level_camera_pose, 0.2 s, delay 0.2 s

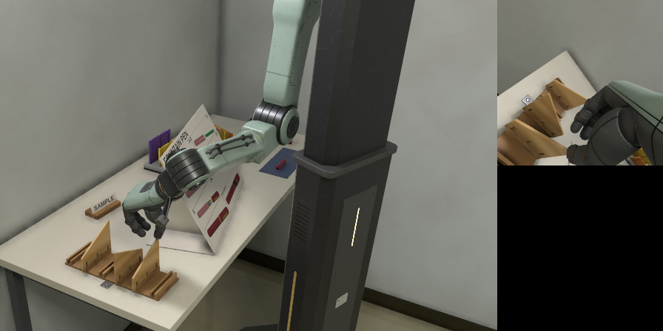R -190 682 996, 10 95 30, -91 -3 41, 18, tips 20 37 148, 30 74 150, 8 75 150, -14 49 79. Base. Camera 817, 3 45 89, 100 -6 0
R452671499510595530409497541018t500500500i500500500m500500500r500500500 B500500500

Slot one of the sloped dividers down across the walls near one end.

R453672498510595529409497541018t500499500r500499499
